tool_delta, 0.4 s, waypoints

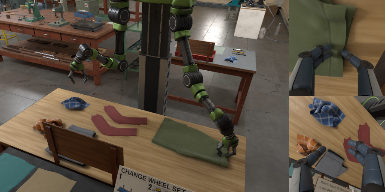R -439 764 1400, 0 100 0, 94 0 34, 56, tips 0 -37 146, 12 36 146, -12 36 147. L 521 1013 969, -6 100 2, 92 6 -39, 25, tips 0 20 146, 12 -22 146, -12 -22 146. Base. Camera 1832, 2 53 85, 100 -3 0

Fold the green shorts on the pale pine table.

R500500500500500500501t500499499i500501500m500500500 L501494504503500500477t500492500i500506500m500506500 B500500500
